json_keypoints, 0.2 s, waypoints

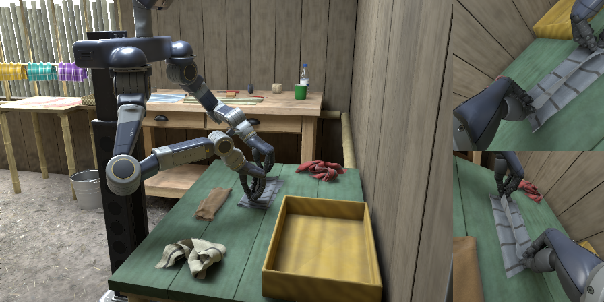R 438 -117 41, 1 5 -100, 74 67 4, 0, tips 13 38 125, 18 52 126, 4 51 126, -13 46 122, -28 49 109. L 444 94 44, 9 -6 -99, -96 25 -10, 0, tips 15 -41 125, 22 -51 126, 3 -47 125, -12 -47 121, -28 -49 110. Base. Camera 684 -1299 580, -26 92 -30, 96 26 -2
{"right": {"points": [436.5, -122.7, 161.1, 430.1, -123.3, 40.9, 444.9, -109.9, 41.7], "thumb": [13.3, 38.4, 125.2], "index": [18.1, 52.0, 125.9], "middle": [4.0, 50.9, 125.5], "ring": [-12.7, 46.4, 122.0], "little": [-27.8, 49.2, 109.0]}, "left": {"points": [433.4, 101.4, 163.0, 434.3, 96.8, 42.6, 453.6, 91.9, 44.6], "thumb": [14.9, -40.9, 124.9], "index": [21.6, -51.1, 125.9], "middle": [3.1, -46.9, 125.3], "ring": [-12.0, -46.9, 121.2], "little": [-28.0, -49.0, 109.6]}, "base": [0.0, 0.0, 0.000]}

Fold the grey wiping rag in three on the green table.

{"right": {"points": [431.7, -123.9, 156.6, 425.6, -124.1, 36.4, 439.3, -109.5, 37.3], "thumb": [17.5, 66.3, 113.7], "index": [19.6, 35.1, 119.5], "middle": [4.6, 43.8, 121.8]}, "left": {"points": [422.6, 101.7, 157.0, 426.7, 96.7, 36.8, 446.2, 91.7, 39.4], "thumb": [18.1, -68.4, 112.4], "index": [19.1, -32.7, 117.7], "middle": [4.6, -39.7, 121.4], "little": [-27.8, -49.7, 109.5]}, "base": [-0.1, -0.2, 0.000]}
